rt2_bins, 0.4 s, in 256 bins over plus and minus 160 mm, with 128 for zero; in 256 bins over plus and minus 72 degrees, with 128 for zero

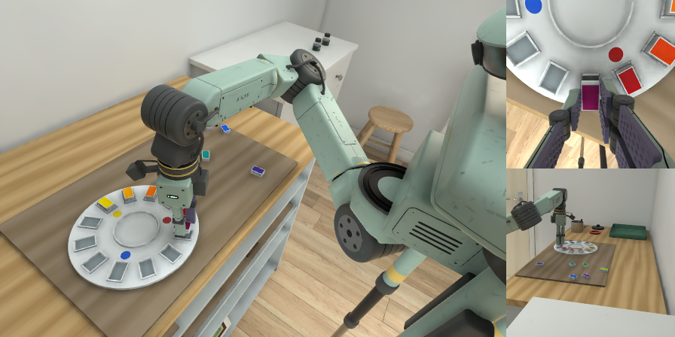R 539 184 63, 0 0 -100, 50 -87 0, 19. Base. Camera 274 431 543, 34 -66 -67, -82 -55 12

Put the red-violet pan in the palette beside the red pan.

0 128 128 116 128 128 129 226 128 128 128
